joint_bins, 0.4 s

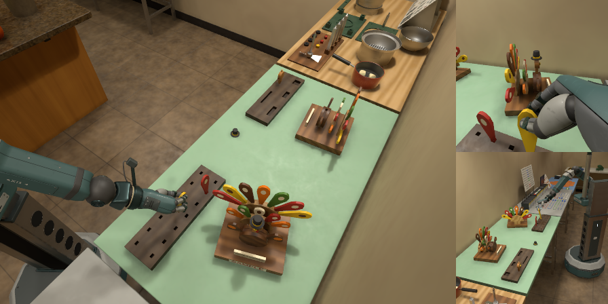R joints -98 47 88 -10 57, -79 724 166, -56 38 -73, 56 83 0, 3, tips 16 39 124, 20 57 127, 4 56 125. Torso joints 728. Base. Camera 315 871 920, -60 -1 -80, -2 100 1

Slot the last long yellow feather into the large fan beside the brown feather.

129 109 120 163 85 0 128 128 128 128 128 128 128 128 128 128 128 128 128
